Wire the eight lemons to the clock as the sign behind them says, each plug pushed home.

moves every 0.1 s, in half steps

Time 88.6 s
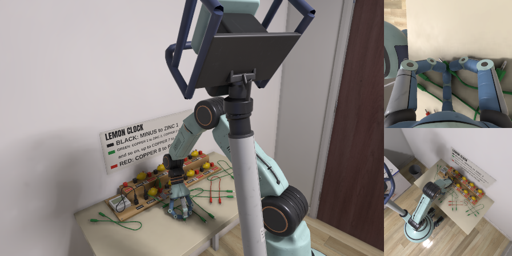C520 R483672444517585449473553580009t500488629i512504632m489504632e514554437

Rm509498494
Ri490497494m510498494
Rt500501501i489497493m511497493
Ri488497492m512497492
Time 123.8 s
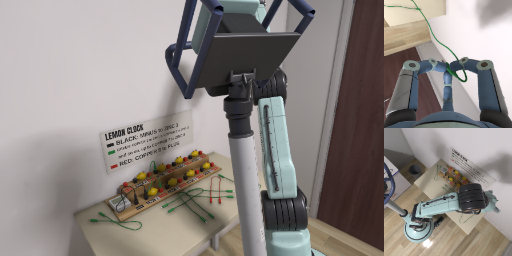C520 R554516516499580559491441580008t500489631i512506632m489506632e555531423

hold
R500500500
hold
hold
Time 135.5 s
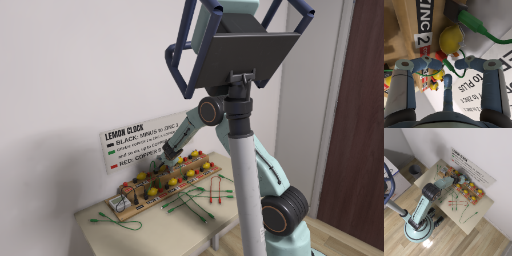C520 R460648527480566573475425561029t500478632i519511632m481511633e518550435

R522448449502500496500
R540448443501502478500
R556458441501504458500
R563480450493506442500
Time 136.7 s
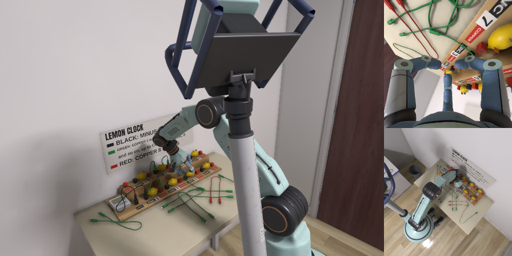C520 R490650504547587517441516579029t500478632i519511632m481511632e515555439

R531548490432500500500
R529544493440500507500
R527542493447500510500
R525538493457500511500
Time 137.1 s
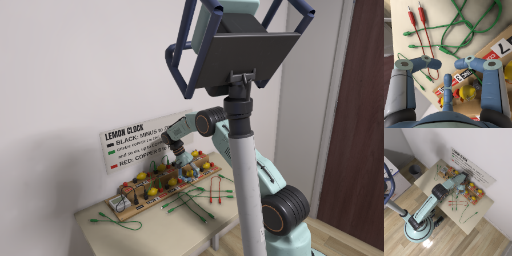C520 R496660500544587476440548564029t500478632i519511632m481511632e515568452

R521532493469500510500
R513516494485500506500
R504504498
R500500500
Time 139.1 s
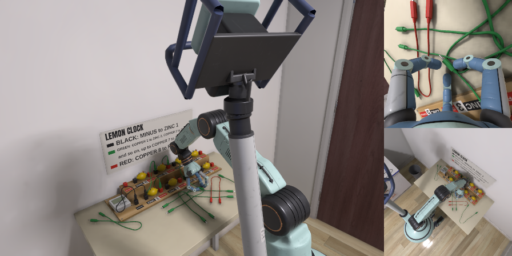C520 R505672497544585471429553546027t500478632i519508632m481509632e516570455

R504510498m500505502
R507508493i500506503
R509508489m500505502
R509510491
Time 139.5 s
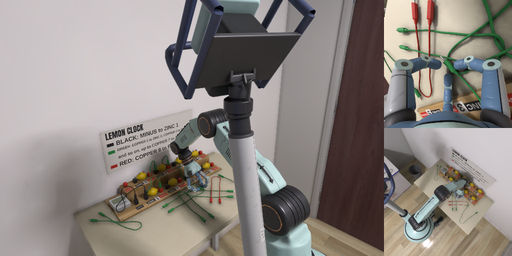C520 R505671496544585471429553546027t500478632i518511632m482511632e517569455

R505514493i502504503
Rm498503502
Ri503504503
Ri504504504m498503503
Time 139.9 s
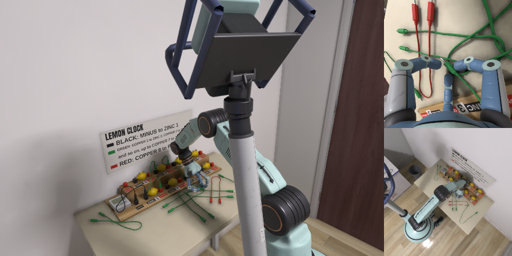C520 R506671495544585471429553546027t500478632i517511632m482511632e517569454

hold
Rt500505501i499499503m503499502
Ri498497501m503498501
Rt500505500i497497501m504498501
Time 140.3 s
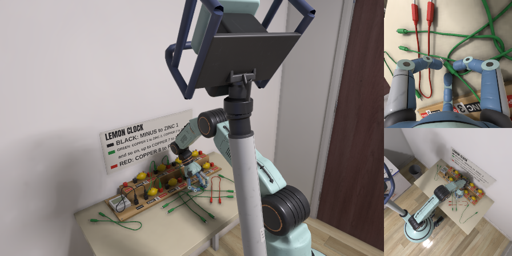C520 R505672495544585471429553546021t500481633i516509632m484509632e517569454

R506512497t500504500i497498501m504498501
Rt500499500i497499501m504499501
Ri501502501m504499501
Ri501502501m505499500
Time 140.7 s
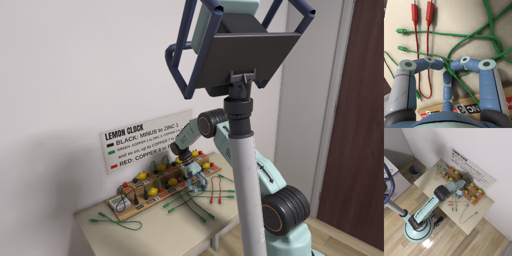C520 R506672495544585471429553546015t500482633i514506632m487506632e517569455

Rm505499500
Rt500502499i498501500m502500499
Rt500506497i493498497m506498495
Rt500510495i489496494m511495492
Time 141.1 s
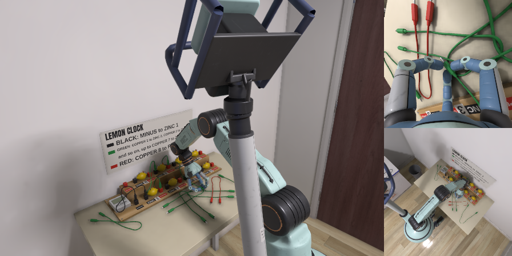C520 R506672495545585471429553546013t500482633i514506631m490504632e517569455

Rt500510494i488495493m512495491
Rt500510494
hold
Rm510496493
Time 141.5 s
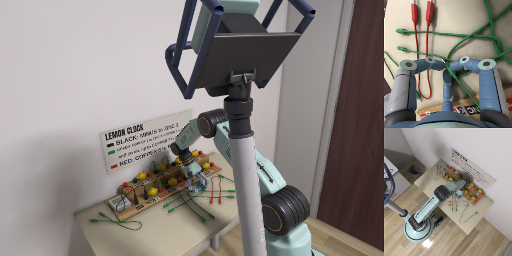C520 R506672495545584470429554546010t500484633i513505629m491503630e516569455

hold
hold
R502498498
R502486498
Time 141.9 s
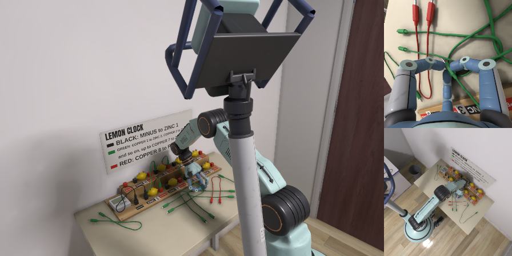C520 R506672495545584470429554546010t500484633i513505630m491503630e517569455

R502472500
R500462500
R500472500
hold
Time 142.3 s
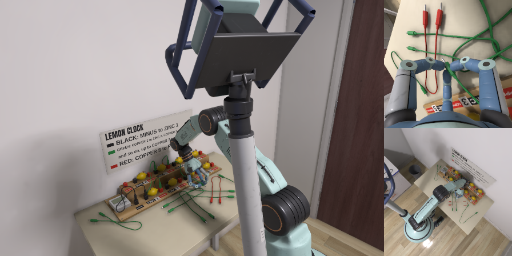C520 R506666495545584470429554546010t500484633i513506630m491503630e518566453

hold
hold
R498482502
R496462504500500502500
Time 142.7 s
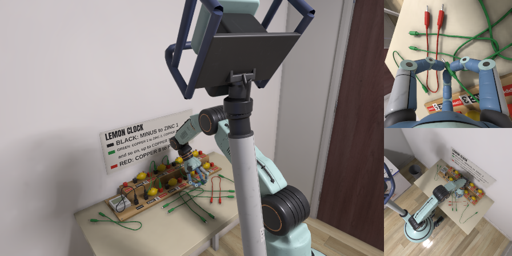C520 R506663495545584470429554546010t500484633i513506630m491503630e518565453

R495446507500500514500
R491436511501500528500
R488432518503498546500
R484432522507496560500
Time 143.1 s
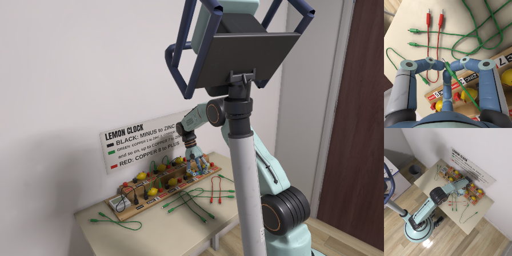C520 R503650498522593472418533546010t500484633i513506630m491503630e525556448

R481438524512494567500
R475442529518492570500
R473446531526492567500
R470448534534492565500
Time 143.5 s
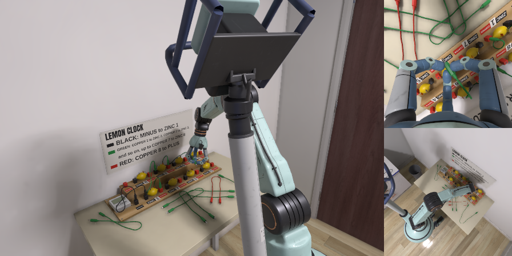C520 R496638505474596487411481541010t500484633i513506630m491503630e537543439

R464456536541494558500
R458470539546496551500
R460518535545500541500
R469568526539506526500
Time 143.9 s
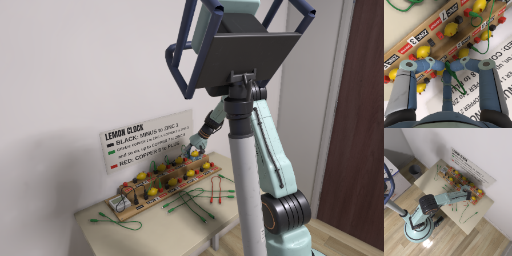C520 R486636513443581515424441526010t500484633i513506630m491503630e542538433

R480590516527508511500
R489586505516506500500
R492574501510504497500
R496554500
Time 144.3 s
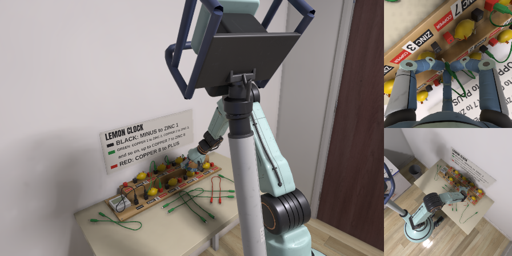C520 R484653515443578527425437522010t500484633i513506630m491503630e538543439

R496530498
hold
hold
hold
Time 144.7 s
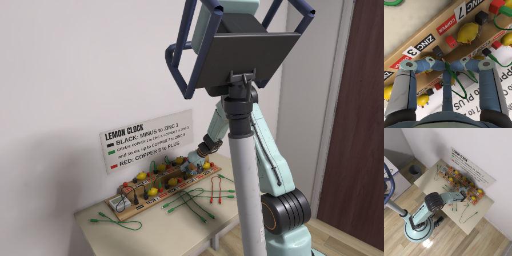C520 R484655515443578527425437522010t500484633i513506630m491503630e537544441

R498512502505498509500
R496522504508498515500
R497520508507500511500
R497512506
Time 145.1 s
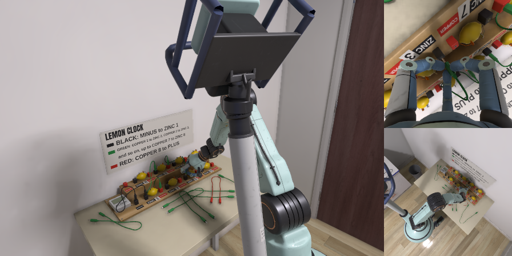C520 R483658517437572530430431519010t500484633i513506630m491503630e537547444

R496512504
R496512504
hold
hold
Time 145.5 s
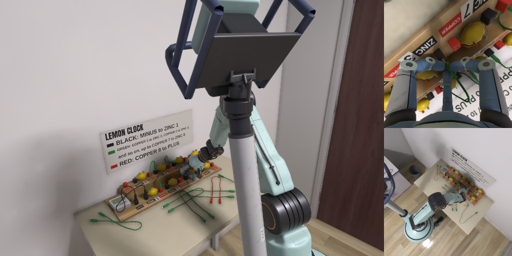C520 R482660517437572530430431519010t500485632i513506630m491503630e537548445

R500500502t500509494i488494494m511495493
R500498504
R498500504
R498504502
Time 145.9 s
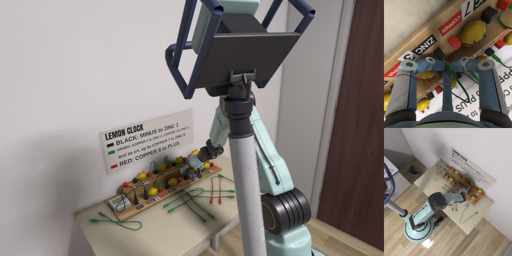C520 R482660518437572530430431519010t500485633i513506630m491503630e537548446

hold
hold
R500502500
hold
hold
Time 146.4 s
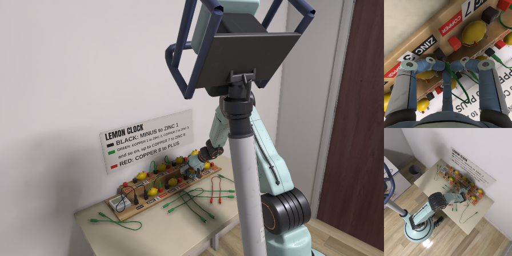C520 R482660518437572530430431519010t500485633i513506630m491503630e536548446

R500498500
R502496498
R502500498
R500506500
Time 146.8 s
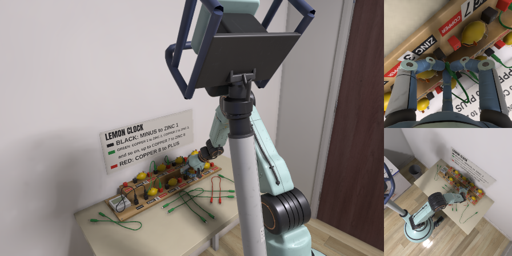C520 R482660518437572530430431519010t500485633i513506631m491503630e537548446

R500506500
hold
hold
R502506496505500506500t500510492i486493491m514495491
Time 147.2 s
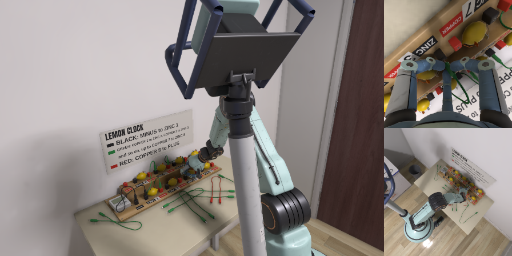C520 R482660518437572530430431519010t500485633i513506631m491503630e536548446

R503510494511500509500t500513489i483491487m517493487
R505516493509500505500i482490486m518492486
R504522496
R502526498t500512490
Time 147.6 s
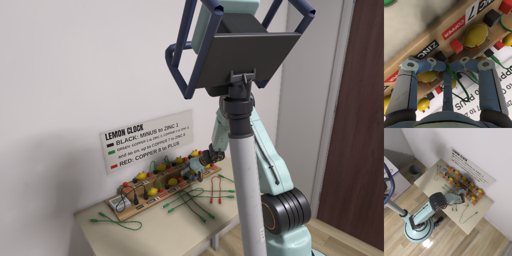C520 R482662517434567534433427515009t500487632i513506630m491505630e536549447

R504530500i482491488
R502536500
R502540500
R500538500
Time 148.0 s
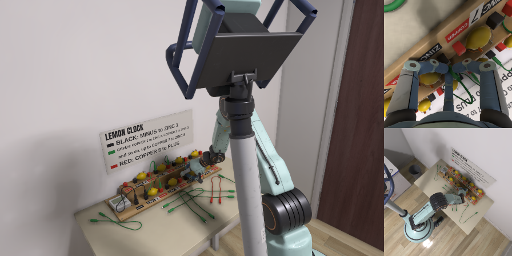C520 R483663517434567535433427514008t500492629i512511630m491508631e536551448

hold
Rt500501501i483487487
hold
Rt500500502i487490491m515491489
R500514498t500500501i495496498m506497497
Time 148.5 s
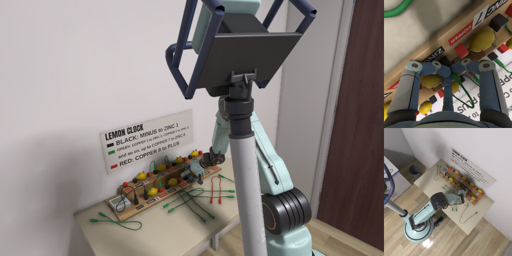C520 R483665517434567534433427514004t500497623i511510631m490506632e536551449

R500506498t500499500i501500500m499500500
R500498500t500496500i503501500m498501500
R498494500t500494500i505502500m497502499
R498494500t500490505i507501501m495504500
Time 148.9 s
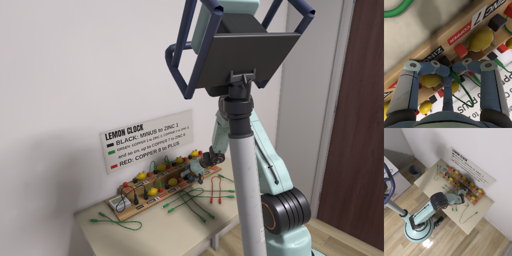C520 R483665517434568534433427515010t500493624i513511631m487507632e536551448

Rt500490507i505500502m495504500
R500498502t500491507i502498502
Rt500492506m499500500
Rt500492506
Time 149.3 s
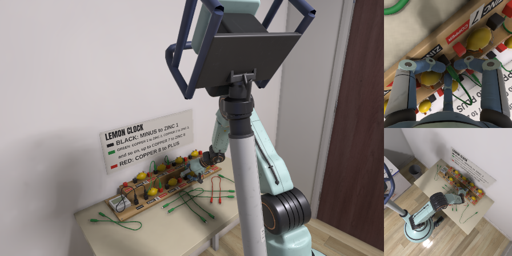C520 R483664517434567534433427515021t500485629i518510633m482511632e536550448

Rt500492506
R498502502t500491507
R498494502496502504500t500491507
R496486502493506509500t500491507
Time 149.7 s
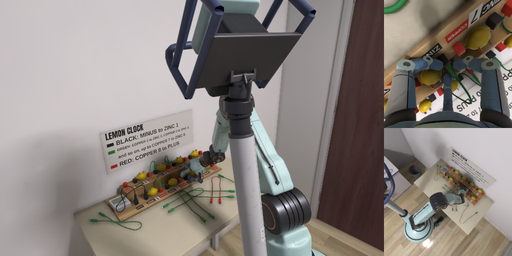C520 R483663517434567534434427516025t500479633i517510633m483510632e536550448

R496480502493508513500t500496503
R496476500493508513500t500499501
R496474500493506513500t500503498
R496474500493506513500t500505497
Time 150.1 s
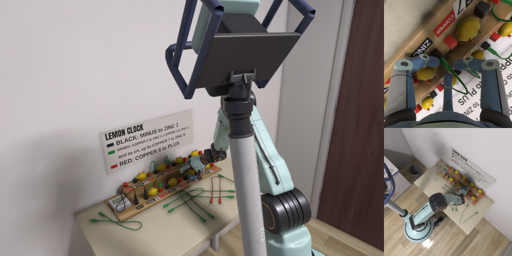C520 R482658517430563534442422524028t500475636i517510633m483510632e538548446

R498486500495504507500t500505497
hold
hold
Rt500501499
Rt500505499i495497500m504498501
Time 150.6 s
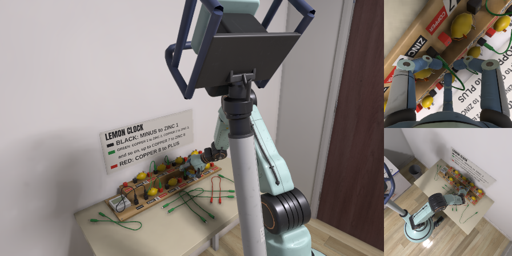C520 R482656517429562534444421527024t500479633i517510633m483510632e538548446

hold
Rt500505500
Rt500498500i495497500m505497500
Ri495497500m505497500
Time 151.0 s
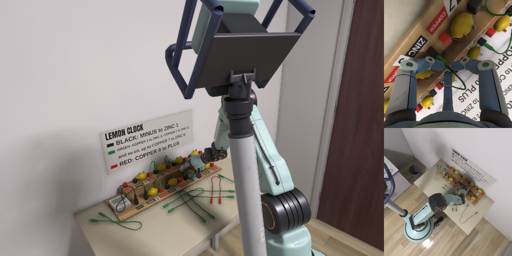C520 R482656517429562534444421527015t500484633i513507633m486508633e538548446

Ri495497500m505497500
Ri495497500m505497500
Ri495497500m505497500
Ri499499499m505497499
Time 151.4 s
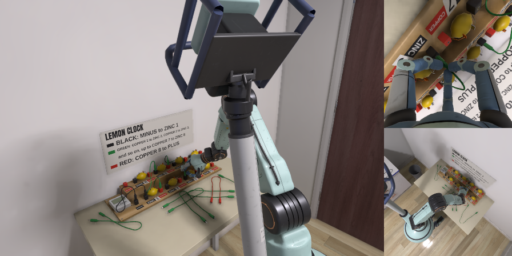C520 R482656517429562534444421526010t500481633i508505634m491505634e538548446

Rt500503499i497499497m503499497
Rt500506498i493497495m507497495
Rm506497495
hold
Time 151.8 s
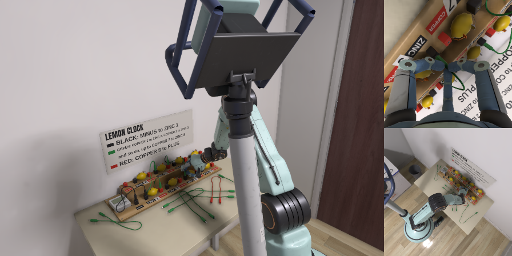C520 R482656517429562534444421526006t500484632i508504633m492504633e538548446

hold
R500502502
hold
hold
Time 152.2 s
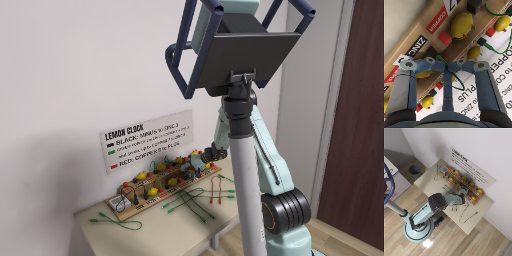C520 R482656517429562534444421526006t500485631i508504633m492504633e538548446

hold
R500514500
R500526500
R500532500
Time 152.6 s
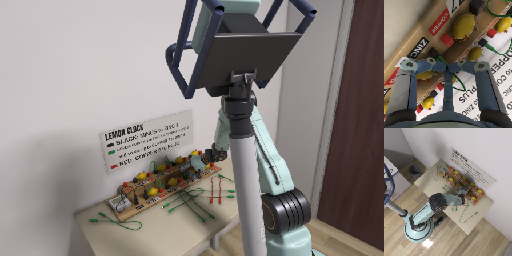C520 R482658517429561534445421526006t500487630i507506633m492506633e538549447

R498534502i494495496
R498536502i493493496m507494496
R498536502t500501500i491492495m509493495
R498532500t500501500i491490495m509491495
